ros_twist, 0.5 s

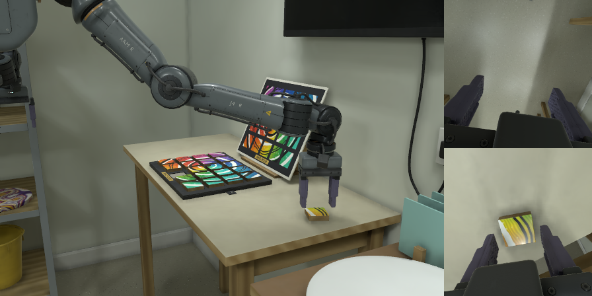R -251 -749 842, 0 0 -100, -40 -92 0, 62. L 457 -78 967, 0 0 -100, 0 -100 0, 94. Base. Camera -1032 -129 1246, 88 -40 -26, -42 -91 -1

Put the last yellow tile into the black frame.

right_twist: {linear: {x: 0.001, y: 0.001, z: -0.044}, angular: {x: 0.00, y: 0.00, z: 0.00}}
right_gripper: {position: 0.044}
left_twist: {linear: {x: 0.000, y: 0.000, z: 0.000}, angular: {x: 0.00, y: 0.00, z: 0.00}}
left_gripper: {position: 0.094}
cmd_vel: {linear: {x: 0.000, y: 0.000}, angular: {z: 0.000}}
